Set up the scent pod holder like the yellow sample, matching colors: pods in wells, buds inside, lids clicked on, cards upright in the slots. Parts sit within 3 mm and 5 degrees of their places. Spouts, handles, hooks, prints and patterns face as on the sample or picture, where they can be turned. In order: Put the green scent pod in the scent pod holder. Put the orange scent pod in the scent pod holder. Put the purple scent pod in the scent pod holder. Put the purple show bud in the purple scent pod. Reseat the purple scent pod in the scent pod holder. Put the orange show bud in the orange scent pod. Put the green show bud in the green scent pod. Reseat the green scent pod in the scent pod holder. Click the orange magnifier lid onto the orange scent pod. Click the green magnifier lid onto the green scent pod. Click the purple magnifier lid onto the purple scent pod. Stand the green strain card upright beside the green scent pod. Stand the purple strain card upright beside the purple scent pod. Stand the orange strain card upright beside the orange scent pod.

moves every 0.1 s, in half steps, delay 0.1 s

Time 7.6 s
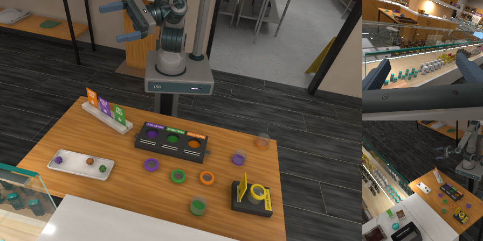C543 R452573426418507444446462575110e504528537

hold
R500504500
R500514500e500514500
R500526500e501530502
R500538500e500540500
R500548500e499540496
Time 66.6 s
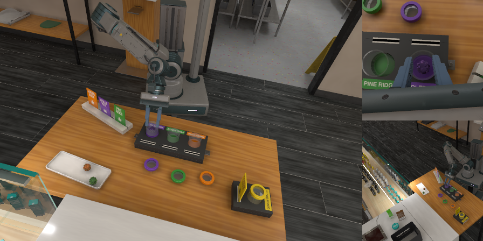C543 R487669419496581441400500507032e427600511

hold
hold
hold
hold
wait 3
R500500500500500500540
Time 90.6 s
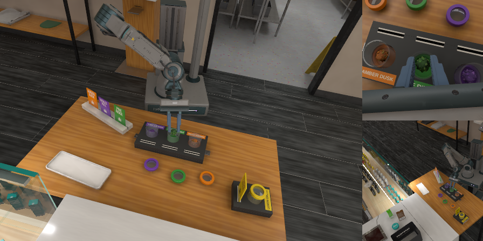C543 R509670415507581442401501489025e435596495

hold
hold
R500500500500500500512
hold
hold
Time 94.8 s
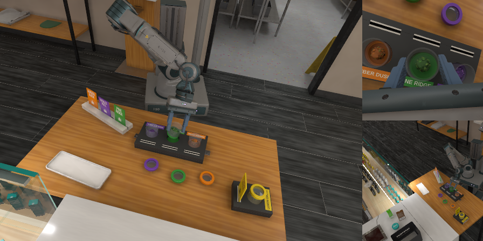C543 R511667414487589455403479487051e450587487

R496498501490500484500
hold
hold
hold
R499500502497500495500
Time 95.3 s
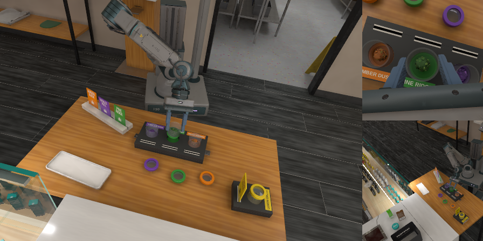C543 R510667414494587451402487488051e445589491

R499500502491500488500
R496502501490500486500
R498504501490500486500
R500508500493500488500
R499512502493500489500
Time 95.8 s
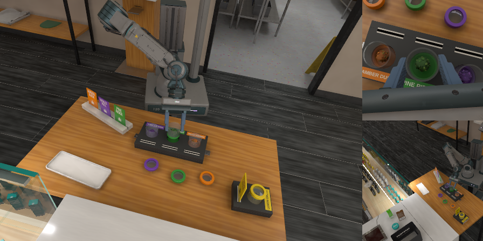C543 R510668414503583444401496489051e440592495

R498514501
R500510500497500497500
R502506499
hold
hold
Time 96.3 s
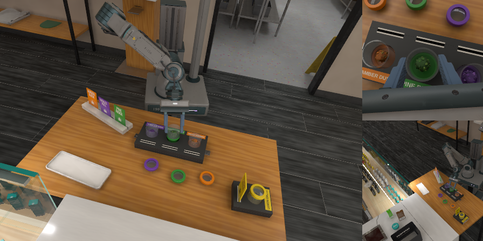C543 R510671414507581442401500489051e437594495

hold
R498502501
R498506501
R498510501
R500510500
R500510500e495508491
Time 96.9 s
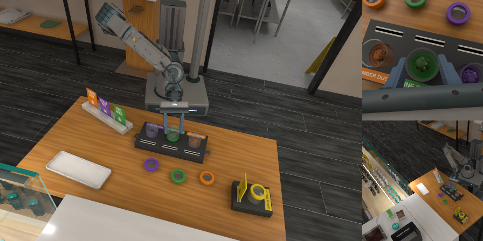C543 R509672414507581442401500489051e437595495

R501510502
R500512500
R500512500
R500512500
R500510500
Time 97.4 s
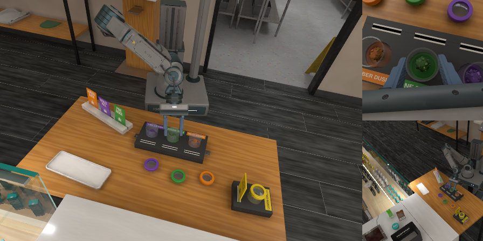C543 R509675414507581442401500489051e436596493

R500510500
R500510500
R500500500
hold
hold
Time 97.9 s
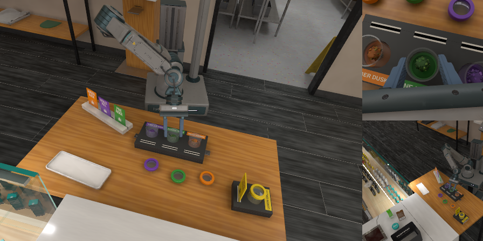C543 R509677414507581442401500489051e437596492

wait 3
R500492500
R500482500
R501472502
R501466502
R499466502491500496500
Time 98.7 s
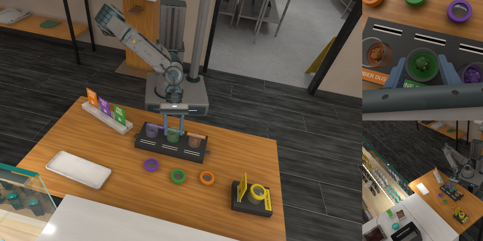C543 R509673415507581442401500489051e437595494

R499468502481500493500
R497480503477500490500
R499492502477500490500
R499500502477500492500
R500498500484500494500
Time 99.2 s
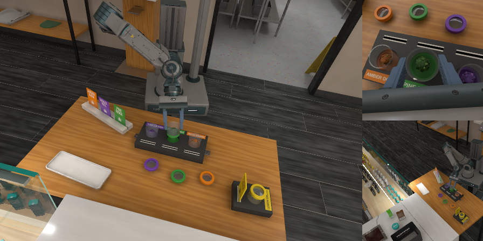C543 R509667415512571430401505488051e433596501

R499498498493500496500
R499500498500500500500
R499502498512500505500
R501500498521500509500
R504498499516500506500
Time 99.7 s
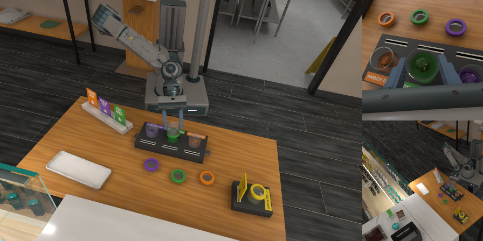C543 R509667415513568427401506488051e432598502

R502500499507500502500
R500500500
hold
hold
R499500502493500496500
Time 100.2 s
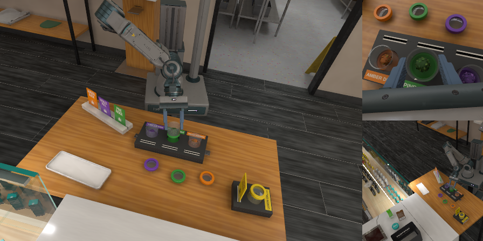C543 R509667415510573433401504489051e435594501

R499500502487500491500
R499500502485498490500
R498498499485498490500
hold
hold
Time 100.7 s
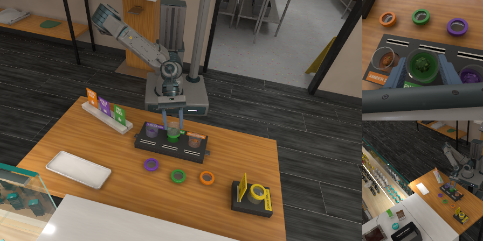C543 R509667415516565426401509487051e430599503

R502502499510500506500
R502502499522502511500
R504500499517500508500
hold
hold
